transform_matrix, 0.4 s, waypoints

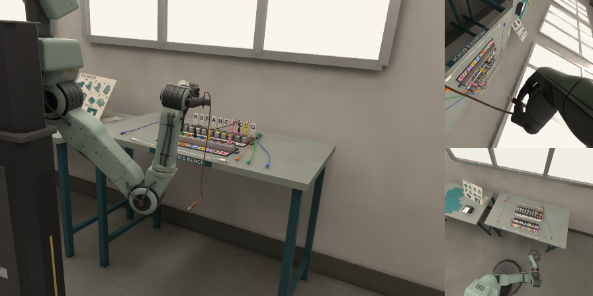R 414 -349 1164, 88 -44 -17, 46 88 9, 0, tips 22 42 128, 25 66 131, 8 54 76, -13 52 68. Base. Camera -778 -833 1400, 90 31 -31, 34 -94 7
matrix: -0.110 0.460 0.881 0.414 0.155 0.883 -0.442 -0.349 -0.982 0.087 -0.169 1.164; gripper: 0.000; thumb: 0.022 0.042 0.128; index: 0.025 0.066 0.131; middle: 0.008 0.054 0.076; ring: -0.013 0.052 0.068
base: 0.000 0.000 0.000

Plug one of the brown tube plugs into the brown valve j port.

matrix: -0.114 0.461 0.880 0.417 0.155 0.883 -0.443 -0.348 -0.981 0.086 -0.172 1.163; thumb: 0.024 0.048 0.125; index: 0.027 0.059 0.126; middle: 0.008 0.054 0.075
base: 0.066 0.000 -0.001
